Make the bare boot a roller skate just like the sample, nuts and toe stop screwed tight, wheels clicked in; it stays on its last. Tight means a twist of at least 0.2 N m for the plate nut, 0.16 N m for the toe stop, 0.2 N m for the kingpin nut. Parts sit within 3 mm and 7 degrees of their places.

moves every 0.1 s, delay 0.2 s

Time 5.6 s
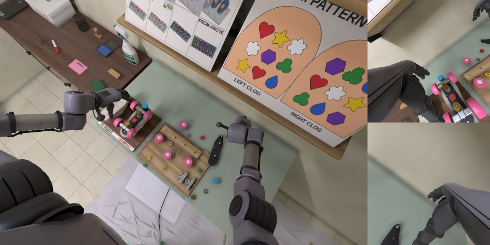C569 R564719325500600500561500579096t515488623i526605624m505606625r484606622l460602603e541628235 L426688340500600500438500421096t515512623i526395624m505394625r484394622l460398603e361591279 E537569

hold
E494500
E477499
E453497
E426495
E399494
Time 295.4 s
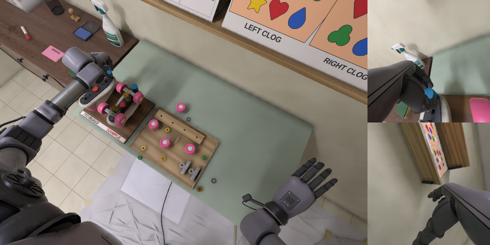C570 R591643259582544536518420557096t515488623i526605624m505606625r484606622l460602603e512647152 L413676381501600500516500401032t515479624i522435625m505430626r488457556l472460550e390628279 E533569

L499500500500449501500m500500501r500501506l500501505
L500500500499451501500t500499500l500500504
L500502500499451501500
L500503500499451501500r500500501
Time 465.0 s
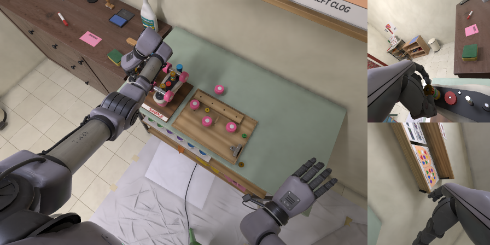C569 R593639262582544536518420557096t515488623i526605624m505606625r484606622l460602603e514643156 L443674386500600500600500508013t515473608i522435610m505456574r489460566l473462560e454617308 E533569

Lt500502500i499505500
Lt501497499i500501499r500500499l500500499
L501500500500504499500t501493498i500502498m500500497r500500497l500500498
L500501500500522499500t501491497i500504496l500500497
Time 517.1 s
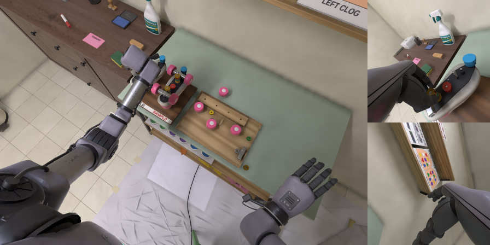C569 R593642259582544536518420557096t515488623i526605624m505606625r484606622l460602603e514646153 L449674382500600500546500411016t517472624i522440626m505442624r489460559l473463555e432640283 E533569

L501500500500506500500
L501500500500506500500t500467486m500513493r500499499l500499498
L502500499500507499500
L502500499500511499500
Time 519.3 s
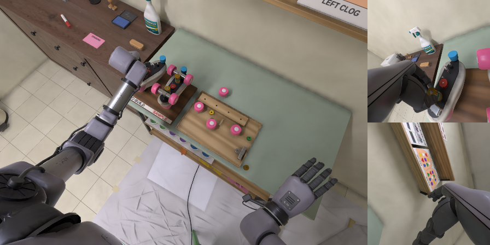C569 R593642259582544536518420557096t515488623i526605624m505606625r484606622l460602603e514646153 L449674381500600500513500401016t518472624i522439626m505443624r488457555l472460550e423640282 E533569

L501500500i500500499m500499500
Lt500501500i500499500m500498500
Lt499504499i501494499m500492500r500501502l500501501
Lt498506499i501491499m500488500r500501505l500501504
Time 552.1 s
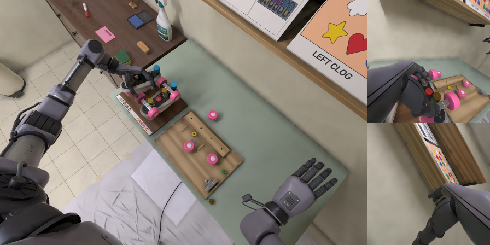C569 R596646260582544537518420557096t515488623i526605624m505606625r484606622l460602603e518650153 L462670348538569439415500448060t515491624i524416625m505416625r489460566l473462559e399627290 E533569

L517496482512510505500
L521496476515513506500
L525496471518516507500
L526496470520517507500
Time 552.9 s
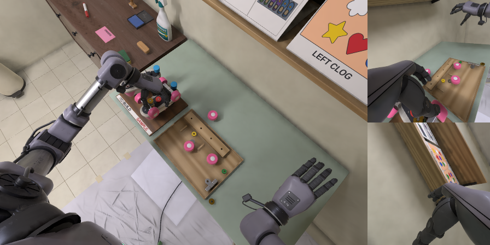C569 R596646260582544537518420557096t515488623i526605624m505606625r484606622l460602603e518650153 L479668329505596472401501485060t515491624i524416625m505416625r489460566l473462559e406640277 E533569

L524501469521517500500
L522506471520516497500
L519513474520516495500
L515522477520516493500
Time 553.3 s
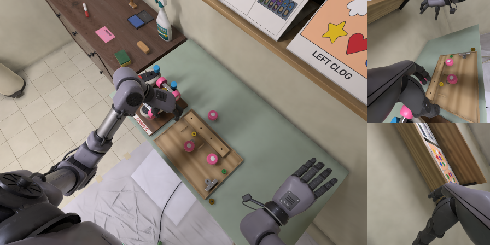C569 R596646260582544537518420557096t515488623i526605624m505606625r484606622l460602603e518650153 L490668316502600504401502511060t515491624i524416625m505416625r489460566l473462559e425653258 E533569

L512528480520516491500
L511532481520516490500
L510533482519516490500
L511533483520516489500
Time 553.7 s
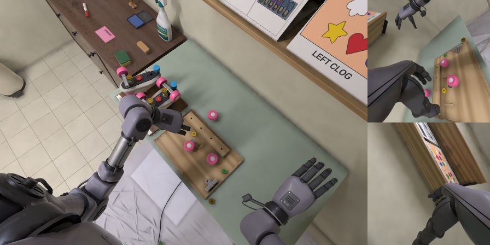C569 R596646260582544537518420557096t515488623i526605624m505606625r484606622l460602603e518650153 L496680308519593531407507536060t515491624i524416625m505416625r489460566l473462559e431656236 E533569

L511532483520516489500
L510533483519516489500
L509531484518515490500
L508527487516513491500
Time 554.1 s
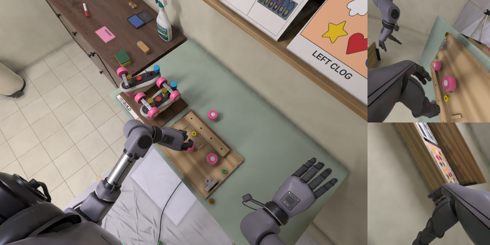C569 R596646260582544537518420557096t515488623i526605624m505606625r484606622l460602603e518650153 L502693301543576549420507559060t515491624i524416625m505416625r489460566l473462559e428654223 E533569

L507521490513511493500
L505516493510508495500
L503511495506505496500
L501505497503503498500
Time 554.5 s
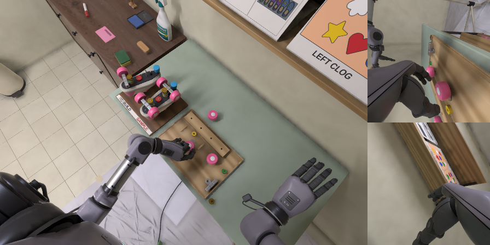C569 R596646260582544537518420557096t515488623i526605624m505606625r484606622l460602603e518650153 L506703297558560555431501572060t515491624i524416625m505416625r489460566l473462559e426653221 E533569

hold
hold
hold
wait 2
L501500501
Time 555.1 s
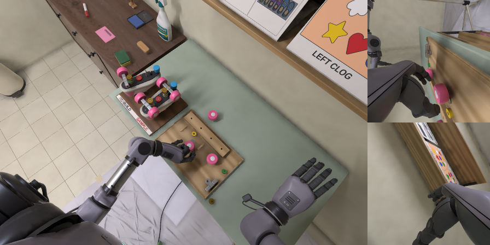C569 R596646260582544537518420557096t515488623i526605624m505606625r484606622l460602603e518650153 L506704296561557555433500574060t515491624i524416625m505416625r489460566l473462559e425653221 E533569

hold
hold
hold
L501504501i500501500
L502509503t500499500m500501500
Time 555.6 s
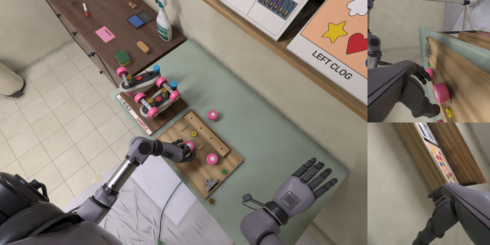C569 R596646260582544537518420557096t515488623i526605624m505606625r484606622l460602603e518650153 L507704296561557555433500574060t515491624i524416625m505416625r489460566l473462559e425653221 E533569

L504512504
L504513505
L504511504
L503509503
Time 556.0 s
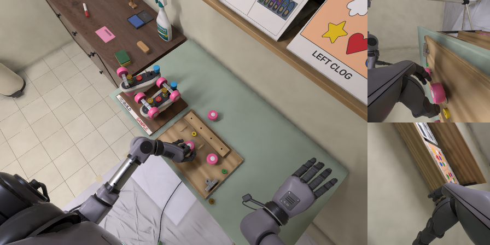C569 R596646260582544537518420557096t515488623i526605624m505606625r484606622l460602603e518650153 L508708297561557555433500574059t515490624i524417625m505416625r489460566l473462559e427654224 E533569

hold
hold
hold
hold
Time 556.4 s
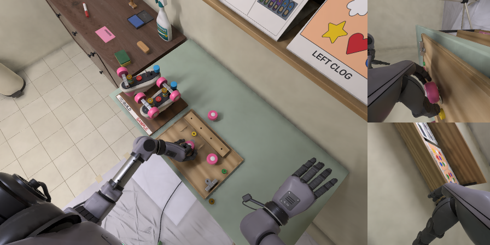C569 R596646260582544537518420557096t515488623i526605624m505606625r484606622l460602603e518650153 L509711299561557555433500574058t515490624i524417625m505416625r489460566l473462559e429654225 E533569

Lt500498500i500502500m500502500
Lt500495500i499505500m500505500
hold
Lt500495500i500505500m500505500
Lt500496500i500505500m500505500
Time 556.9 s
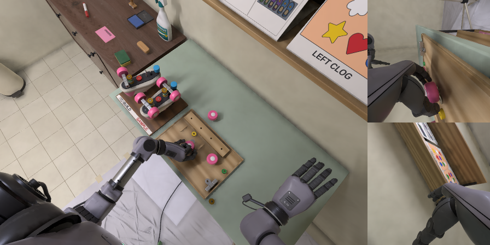C569 R596646260582544537518420557096t515488623i526605624m505606625r484606622l460602603e518650153 L509711299561557555433500574051t515486624i523421625m505420625r489460566l473462559e428654225 E533569

Lt500496500i500505500m500505500
Li500501500m500501500
Lt501488498i500504499m500504498r500499498l500500498
Lt502479496i499508498m500508497r500500497
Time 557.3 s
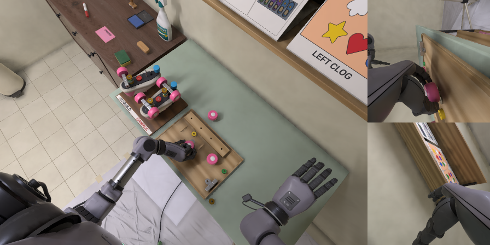C569 R596646260582544537518420557096t515488623i526605624m505606625r484606622l460602603e518650153 L509711298561557555433500574047t515485625i523424625m505424626r489460566l473462559e428654225 E533569

Lt502478495i499510498m500510497r500500497l500500497
Lt501478495i499512498m500512497r500500497
L500499500t501479496r500500497l500500498
L500492500r500500497l500500498
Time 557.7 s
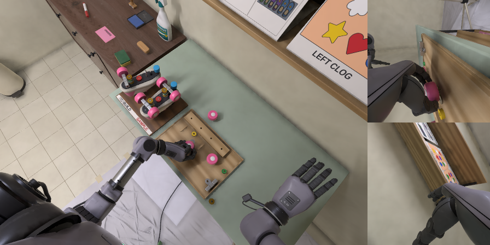C569 R596646260582544537518420557096t515488623i526605624m505606625r484606622l460602603e518650153 L509711298561557555433500574044t515482624i523424625m505423625r489460562l473462556e428654225 E533569

L500484501r500499497l500500498
L500476510
L499469520r500499498l500499498
L498462532
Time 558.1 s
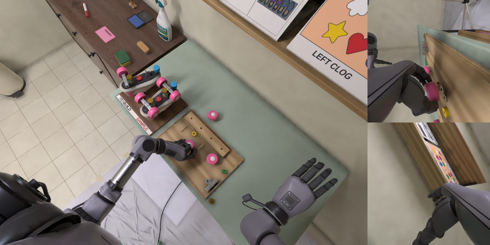C569 R596646260582544537518420557096t515488623i526605624m505606625r484606622l460602603e518650153 L509705300561557555433500574044t515483624i523424625m505424625r488459558l473462554e428654225 E533569

L497459539r500499498l500499498
L497455543
L497455544
L496456545500500500500m500511498r500499499l500499499
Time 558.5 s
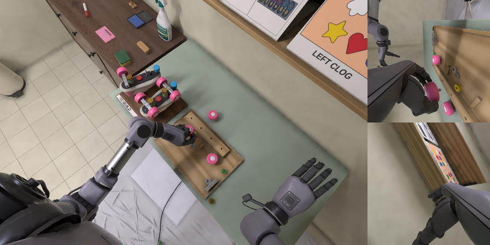C569 R596646260582544537518420557096t515488623i526605624m505606625r484606622l460602603e518650153 L508687316561557555433500574044t515483624i523424625m505424625r488458556l473461552e423654240 E533569

L496459546
L496471551
L495484558
L494493562
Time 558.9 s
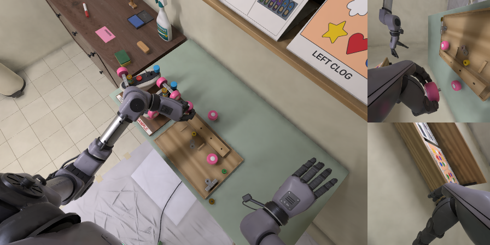C569 R596646260582544537518420557096t515488623i526605624m505606625r484606622l460602603e518650153 L506670337561558555433500574044t515483624i523424625m505424625r488457556l472460551e418650263 E533569

L494497562
L494498562
L494497562
L494496562
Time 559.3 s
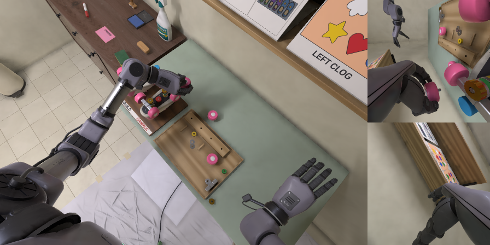C569 R596646260582544537518420557096t515488623i526605624m505606625r484606622l460602603e518650153 L503668364561557554433500575044t515483624i523424625m505424625r488457555l472460551e425642285 E533569

L494495560
L495496551
L496497541
L497499530
